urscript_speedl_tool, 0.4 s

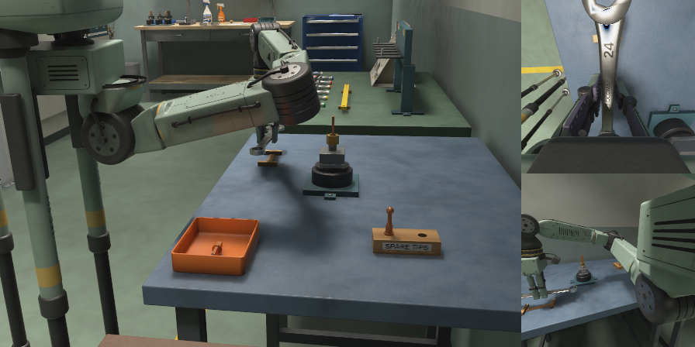R 10 359 1377, 0 100 1, 98 0 -21, 23. Base. Camera 1292, -1 32 95, 100 2 0

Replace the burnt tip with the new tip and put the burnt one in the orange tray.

speedl(in_tool([-0.219, -0.005, -0.076, 0.00, -0.01, 0.53]), a=5)
rq_move(255)
set_base([0.000, 0.000, 0.000])
